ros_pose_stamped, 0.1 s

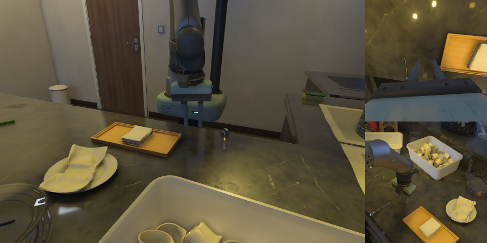R 444 192 93, -2 8 -100, 20 -98 -8, 32. Camera 987 349 346, -86 -30 -41, -34 94 2
pose: {position: {x: 0.4440, y: 0.1916, z: 0.0925}, orientation: {x: -0.994, y: -0.099, z: 0.007, w: 0.041}}
gripper: {position: 0.0316}

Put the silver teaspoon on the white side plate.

pose: {position: {x: 0.4098, y: 0.2302, z: 0.0875}, orientation: {x: -0.996, y: -0.090, z: 0.004, w: 0.019}}
